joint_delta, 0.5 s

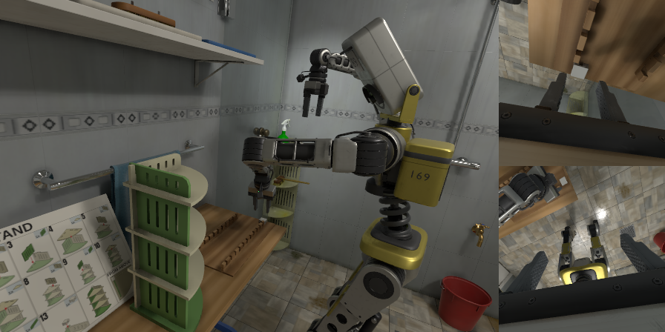R joints 147 24 -110 95 -39 95 -117, 348 -78 520, 0 0 -100, 0 -100 0, 110. L joints 83 17 -113 80 -90 50 -9, 478 15 89, 7 -24 -97, 96 29 0, 46. Torso joints 447. Base. Camera -108 928 602, 57 -77 -28, -79 -61 8

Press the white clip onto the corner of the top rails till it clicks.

L440474517436505444414500
